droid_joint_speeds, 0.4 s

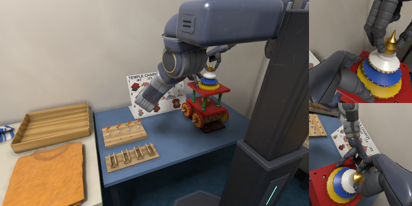R joints 70 99 -87 123 85 -54 24, 411 -170 320, 0 -1 -100, 83 56 -1, 24, tips 15 28 124, 24 68 125, 7 67 125, -10 43 56, -22 42 51. L joints 11 44 -54 77 74 -63 4, 454 -134 225, -43 -48 -76, -67 74 -8, 96, tips 17 10 123, 24 -104 125, 6 -107 126, -10 -40 66, -22 -39 60. Torso joints 657. Base. Camera -343 458 625, 82 -30 -49, -35 -94 -2

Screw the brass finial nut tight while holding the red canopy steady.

[-0.60, -0.07, 0.07, 0.22, -0.88, -1.20, 2.27, 0.90, 0.003, 0.015, -0.005, 0.000, 0.000, 0.000, -0.002, -0.006, 0.000, 0.000, 0.000, 0.000, 0.000, 0.000, 0.000, 0.00, -0.01, 0.00, 0.00, 0.00, 0.00, -0.01, 0.00, -0.002, 0.000, 0.000, 0.000, 0.000, 0.000, 0.000, 0.000, 0.000, 0.000, 0.000, 0.000, 0.000, 0.000, 0.000, 0.003, 0.000, 0.000, 0.000]
